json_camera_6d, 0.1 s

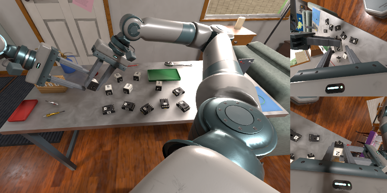R -207 -46 508, -63 70 33, -67 -27 -69, 34. L -238 -64 514, 66 27 70, -51 84 16, 57. Camera 525, 0 -70 -71
{"right": {"position": [-0.207, -0.046, 0.508], "rotation": [0.400, 0.656, -0.640, -0.666, -0.272, -0.695], "gripper": 0.034}, "left": {"position": [-0.238, -0.064, 0.514], "rotation": [0.543, 0.464, -0.699, -0.515, 0.842, 0.159], "gripper": 0.057}}

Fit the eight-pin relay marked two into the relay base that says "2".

{"right": {"position": [-0.207, -0.046, 0.507], "rotation": [0.400, 0.656, -0.640, -0.665, -0.272, -0.695], "gripper": 0.024}, "left": {"position": [-0.232, -0.062, 0.521], "rotation": [0.544, 0.465, -0.698, -0.515, 0.842, 0.160], "gripper": 0.057}}
